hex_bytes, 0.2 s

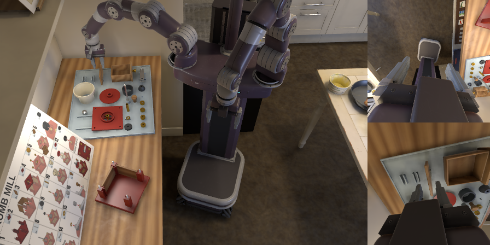R -459 1181 1338, -1 100 0, 99 1 11, 36. L 149 955 767, 0 100 0, -96 0 29, 94. Base. Camera 1292, 0 78 62, 100 0 0

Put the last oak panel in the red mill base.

7FE8148B47E87EB8009EA800800800800800800000800800800
